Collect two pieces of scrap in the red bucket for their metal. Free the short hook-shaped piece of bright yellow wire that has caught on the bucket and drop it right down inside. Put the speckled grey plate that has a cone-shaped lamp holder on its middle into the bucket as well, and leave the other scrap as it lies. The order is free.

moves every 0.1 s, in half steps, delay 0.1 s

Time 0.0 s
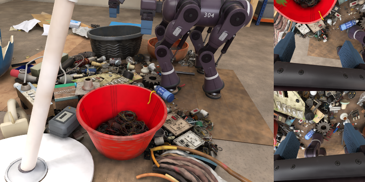C532 R476570563500600500508500600094e484495645 L516557450501600500509500600094e593473453

hold
E491499
E468498
E434496
E400493
E374491
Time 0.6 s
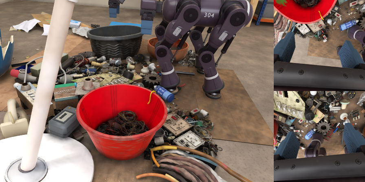C532 R476570563500600500508500600094e484495644 L516557450501600500509500600094e593473453

E360490
E361490
E378492
E407494
E444496
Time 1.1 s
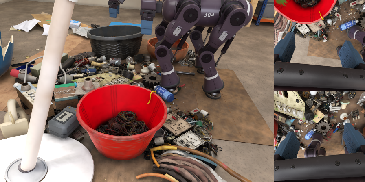C532 R476570563500600500508500600094e484495644 L516557450501600500509500600094e593473453

hold
hold
hold
hold
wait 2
R502502499e514514502 L502502501
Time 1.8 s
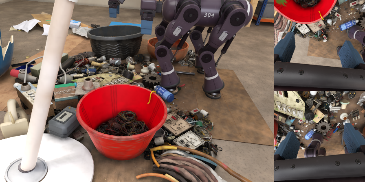C532 R476570563500600500508500600094e484495644 L516557450501600500509500600094e593473453

R507514498501500498500e569568504 L504512499501500498500e488482474
R511528499e625618498 L506524500e475470454
R505534503e647626484 L502528499e466468449
R493516504e640594463 L493516502499500502500e466470458
R488500505501500504500e604550462 L491504502e475476470
